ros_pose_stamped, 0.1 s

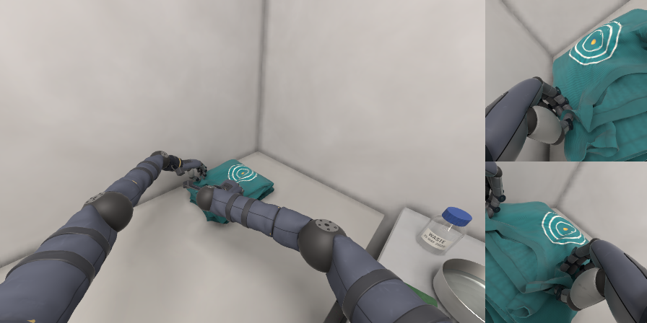R 666 146 900, 34 2 -94, 89 -34 31, 26, tips 16 29 123, 21 68 125, 4 72 125, -13 68 122, -28 70 109. L 779 305 893, 18 -17 -97, -80 55 -25, 2, tips 17 -45 118, 20 -60 122, 4 -64 123, -13 -67 122, -27 -69 110. Base. Head 8 32. Camera 139 12 1412, 84 12 -53, 14 -99 0
right_pose: {position: {x: 0.6658, y: 0.1455, z: 0.8997}, orientation: {x: 0.805, y: 0.569, z: 0.146, w: 0.091}}
right_gripper: {position: 0.0260}
right_thumb: {thumb_x: 0.0160, thumb_y: 0.0288, thumb_z: 0.1234}
right_index: {index_x: 0.0209, index_y: 0.0675, index_z: 0.1248}
right_middle: {middle_x: 0.0039, middle_y: 0.0721, middle_z: 0.1247}
right_ring: {ring_x: -0.0127, ring_y: 0.0681, ring_z: 0.1216}
right_little: {little_x: -0.0280, little_y: 0.0703, little_z: 0.1092}
left_pose: {position: {x: 0.7789, y: 0.3049, z: 0.8926}, orientation: {x: -0.457, y: 0.880, z: -0.119, w: 0.041}}
left_gripper: {position: 0.0020}
left_thumb: {thumb_x: 0.0172, thumb_y: -0.0453, thumb_z: 0.1178}
left_index: {index_x: 0.0203, index_y: -0.0601, index_z: 0.1224}
left_middle: {middle_x: 0.0039, middle_y: -0.0645, middle_z: 0.1229}
left_ring: {ring_x: -0.0129, ring_y: -0.0668, ring_z: 0.1217}
left_little: {little_x: -0.0271, little_y: -0.0688, little_z: 0.1096}
base: {forward: 0.0000, left: 0.0000, turn_left: 0.000}
head: {pan: 0.140, tilt: 0.559}

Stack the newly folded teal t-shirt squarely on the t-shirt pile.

right_pose: {position: {x: 0.6638, y: 0.1464, z: 0.8985}, orientation: {x: 0.804, y: 0.569, z: 0.146, w: 0.091}}
right_gripper: {position: 0.0020}
right_thumb: {thumb_x: 0.0180, thumb_y: 0.0518, thumb_z: 0.1154}
right_index: {index_x: 0.0209, index_y: 0.0555, index_z: 0.1218}
right_middle: {middle_x: 0.0039, middle_y: 0.0640, middle_z: 0.1227}
right_ring: {ring_x: -0.0127, ring_y: 0.0652, ring_z: 0.1216}
right_little: {little_x: -0.0280, little_y: 0.0673, little_z: 0.1092}
left_pose: {position: {x: 0.7775, y: 0.3065, z: 0.8914}, orientation: {x: -0.458, y: 0.880, z: -0.118, w: 0.041}}
left_gripper: {position: 0.0000}
left_thumb: {thumb_x: 0.0172, thumb_y: -0.0483, thumb_z: 0.1178}
left_index: {index_x: 0.0203, index_y: -0.0561, index_z: 0.1224}
left_middle: {middle_x: 0.0039, middle_y: -0.0605, middle_z: 0.1231}
left_ring: {ring_x: -0.0129, ring_y: -0.0618, ring_z: 0.1217}
left_little: {little_x: -0.0271, little_y: -0.0638, little_z: 0.1096}
base: {forward: -0.0001, left: 0.0000, turn_left: 0.001}
